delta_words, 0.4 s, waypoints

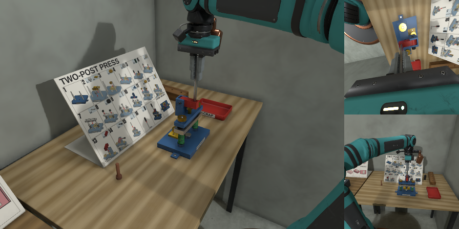R 77 272 696, 0 100 -1, -87 0 50, 9. Camera 530, 1 51 86, 100 -1 0

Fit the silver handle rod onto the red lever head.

R down 20 tipaway 1 close 9
